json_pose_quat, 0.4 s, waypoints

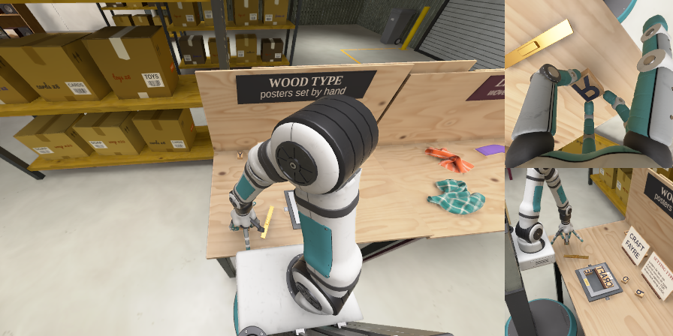R 317 183 77, 0 0 -100, 23 97 0, 51, tips 0 -34 147, 103 -33 137, 20 27 147, -19 27 147, -107 -35 134. Base. Camera 17 180 835, 64 -7 -77, -11 -99 0
{"arm": {"position": [0.317, 0.183, 0.077], "rotation": [0.001, -0.116, -0.993, -0.002], "gripper": 0.051, "thumb": [0.000, -0.034, 0.147], "index": [0.103, -0.033, 0.137], "middle": [0.020, 0.027, 0.147], "ring": [-0.019, 0.027, 0.147], "little": [-0.107, -0.035, 0.134]}, "base": [0.000, 0.000, 0.000]}

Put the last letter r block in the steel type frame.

{"arm": {"position": [0.362, 0.082, 0.079], "rotation": [0.000, -0.327, -0.945, 0.000], "gripper": 0.036, "thumb": [0.000, -0.030, 0.146], "index": [0.103, -0.033, 0.138], "middle": [0.018, 0.025, 0.146], "ring": [-0.017, 0.023, 0.146]}}
